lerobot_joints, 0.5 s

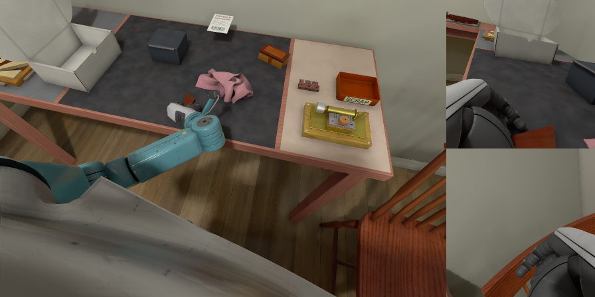R joints -20 128 -21 116 135 32 53, 520 -421 222, 58 58 -57, 71 -71 0, 24, tips 15 19 124, 15 74 125, 6 44 74. L joints 17 22 -35 98 -39 -98 157, 496 336 16, 77 25 -59, 31 -95 -1, 21, tips 15 -22 124, 15 -72 125, 7 -44 74. Torso joints 308. Base. Head 26 60. Camera 128 29 546, 45 22 -87, 44 -90 0
{"right_j1.pos": -20.0, "right_j2.pos": 128.0, "right_j3.pos": -21.0, "right_j4.pos": 116.1, "right_j5.pos": 135.2, "right_j6.pos": 32.4, "right_j7.pos": 53.5, "right_grip.pos": 26, "right_thumb_x.pos": 14.7, "right_thumb_y.pos": 19.5, "right_thumb_z.pos": 124.1, "right_index_x.pos": 15.4, "right_index_y.pos": 74.1, "right_index_z.pos": 125.0, "right_middle_x.pos": 6.4, "right_middle_y.pos": 43.9, "right_middle_z.pos": 74.2, "left_j1.pos": 17.2, "left_j2.pos": 22.1, "left_j3.pos": -35.5, "left_j4.pos": 98.0, "left_j5.pos": -38.6, "left_j6.pos": -97.7, "left_j7.pos": 156.6, "left_grip.pos": 22, "left_thumb_x.pos": 15.4, "left_thumb_y.pos": -21.9, "left_thumb_z.pos": 124.0, "left_index_x.pos": 15.4, "left_index_y.pos": -72.3, "left_index_z.pos": 125.1, "left_middle_x.pos": 6.6, "left_middle_y.pos": -43.5, "left_middle_z.pos": 73.7, "t1.pos": 307.7, "forward.pos": 0.0, "left.pos": 0.0, "turn_left.pos": 0.0, "pan.pos": 25.9, "tilt.pos": 60.2}

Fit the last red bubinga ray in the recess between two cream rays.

{"right_j1.pos": -20.0, "right_j2.pos": 128.0, "right_j3.pos": -20.9, "right_j4.pos": 116.1, "right_j5.pos": 135.1, "right_j6.pos": 32.4, "right_j7.pos": 53.5, "right_grip.pos": 25, "right_thumb_x.pos": 14.8, "right_thumb_y.pos": 19.3, "right_thumb_z.pos": 124.1, "right_index_x.pos": 15.4, "right_index_y.pos": 74.3, "right_index_z.pos": 125.0, "right_middle_x.pos": 6.3, "right_middle_y.pos": 44.0, "right_middle_z.pos": 73.6, "left_j1.pos": 16.5, "left_j2.pos": 20.9, "left_j3.pos": -34.0, "left_j4.pos": 96.9, "left_j5.pos": -39.9, "left_j6.pos": -96.1, "left_j7.pos": 156.1, "left_grip.pos": 16, "left_thumb_x.pos": 14.8, "left_thumb_y.pos": -26.0, "left_thumb_z.pos": 124.0, "left_index_x.pos": 15.4, "left_index_y.pos": -68.3, "left_index_z.pos": 125.1, "left_middle_x.pos": 6.6, "left_middle_y.pos": -43.5, "left_middle_z.pos": 73.8, "t1.pos": 307.8, "forward.pos": 0.0, "left.pos": 0.0, "turn_left.pos": 0.0, "pan.pos": 25.8, "tilt.pos": 60.2}
